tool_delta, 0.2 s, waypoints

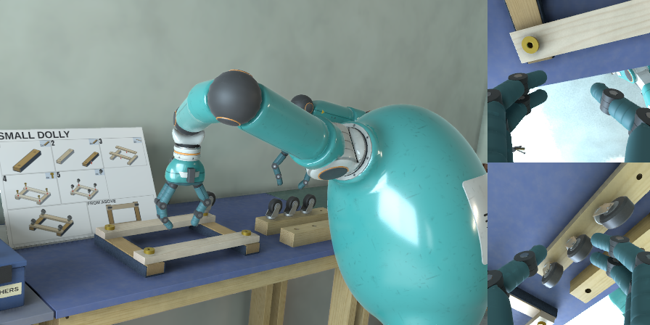R 181 398 1774, -3 100 0, 99 3 -13, 47, tips 0 -33 145, 12 32 147, -12 31 146. L -106 403 1299, -1 100 4, 91 0 42, 47, tips 0 33 145, 12 -31 146, -12 -31 146. Base. Camera 535, 2 19 98, 100 -9 0

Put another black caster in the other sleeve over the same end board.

R505513502498501518501t500501500i500500500m500501501 L500500500500500500501t500500500i500500500m500500500 B500500500
